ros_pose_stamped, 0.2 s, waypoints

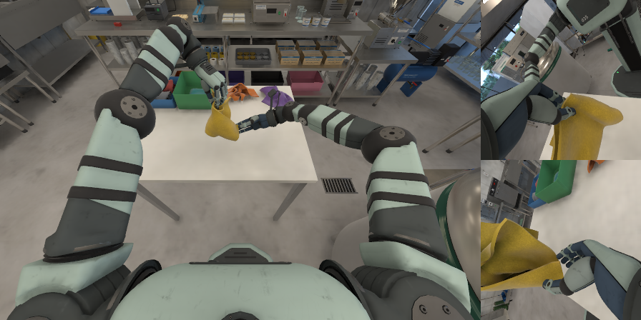R 576 7 970, -46 89 -2, 64 32 -70, 46, tips 13 10 104, 18 69 106, 3 69 105, -11 69 102. L 566 74 1082, -9 -11 -99, 58 80 -14, 0, tips 19 -29 105, 19 -43 106, 3 -39 105, -10 -38 103. Base. Head 0 56. Camera 127 -1 1412, 56 0 -83, 0 -100 0
right_pose: {position: {x: 0.5763, y: 0.0072, z: 0.9699}, orientation: {x: -0.574, y: -0.424, z: -0.108, w: 0.692}}
right_gripper: {position: 0.0459}
right_thumb: {thumb_x: 0.0127, thumb_y: 0.0102, thumb_z: 0.1042}
right_index: {index_x: 0.0179, index_y: 0.0685, index_z: 0.1055}
right_middle: {middle_x: 0.0030, middle_y: 0.0690, middle_z: 0.1052}
right_ring: {ring_x: -0.0107, ring_y: 0.0688, ring_z: 0.1024}
left_pose: {position: {x: 0.5660, y: 0.0744, z: 1.0821}, orientation: {x: -0.307, y: -0.949, z: 0.065, w: 0.025}}
left_gripper: {position: 0.0000}
left_thumb: {thumb_x: 0.0188, thumb_y: -0.0289, thumb_z: 0.1053}
left_index: {index_x: 0.0190, index_y: -0.0434, index_z: 0.1059}
left_middle: {middle_x: 0.0032, middle_y: -0.0386, middle_z: 0.1048}
left_ring: {ring_x: -0.0103, ring_y: -0.0384, ring_z: 0.1025}
base: {forward: 0.0000, left: 0.0000, turn_left: 0.000}
head: {pan: 0.000, tilt: 0.978}

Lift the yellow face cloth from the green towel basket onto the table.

right_pose: {position: {x: 0.5707, y: 0.0169, z: 0.9700}, orientation: {x: -0.574, y: -0.424, z: -0.108, w: 0.692}}
right_gripper: {position: 0.0464}
right_thumb: {thumb_x: 0.0128, thumb_y: 0.0100, thumb_z: 0.1042}
right_index: {index_x: 0.0178, index_y: 0.0687, index_z: 0.1055}
right_middle: {middle_x: 0.0030, middle_y: 0.0692, middle_z: 0.1053}
right_ring: {ring_x: -0.0106, ring_y: 0.0690, ring_z: 0.1024}
left_pose: {position: {x: 0.5660, y: 0.0743, z: 1.0822}, orientation: {x: -0.307, y: -0.949, z: 0.064, w: 0.025}}
left_thumb: {thumb_x: 0.0155, thumb_y: -0.0533, thumb_z: 0.0953}
left_index: {index_x: 0.0159, index_y: -0.0282, index_z: 0.0991}
left_middle: {middle_x: 0.0039, middle_y: -0.0337, middle_z: 0.1023}
left_ring: {ring_x: -0.0107, ring_y: -0.0388, ring_z: 0.1021}
base: {forward: 0.0001, left: 0.0000, turn_left: 0.000}
